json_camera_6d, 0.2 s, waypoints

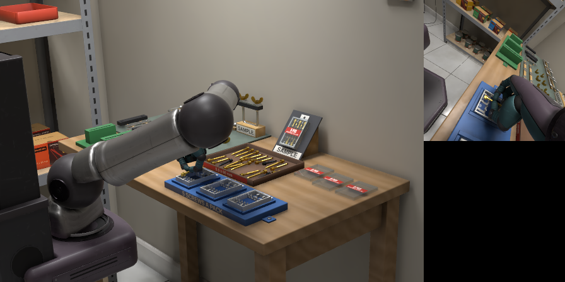R -52 81 1683, 2 97 23, -61 -18 77, 0, tips 18 39 106, 19 54 108, 6 45 64, -10 41 58, -21 41 52. Base. Camera 653, -4 -95 -32
{"arm": {"position": [-0.052, 0.081, 1.683], "rotation": [-0.790, 0.156, -0.593, -0.613, -0.176, 0.770], "gripper": 0.000, "thumb": [0.018, 0.039, 0.106], "index": [0.019, 0.054, 0.108], "middle": [0.006, 0.045, 0.064], "ring": [-0.010, 0.041, 0.058], "little": [-0.021, 0.041, 0.052]}, "base": [0.000, 0.000, 0.000]}

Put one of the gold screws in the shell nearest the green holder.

{"arm": {"position": [-0.054, 0.087, 1.688], "rotation": [-0.794, 0.155, -0.587, -0.607, -0.179, 0.774], "gripper": 0.000, "thumb": [0.018, 0.042, 0.104], "index": [0.019, 0.050, 0.106], "middle": [0.006, 0.045, 0.064], "ring": [-0.010, 0.042, 0.057], "little": [-0.021, 0.041, 0.052]}, "base": [0.000, 0.000, 0.000]}
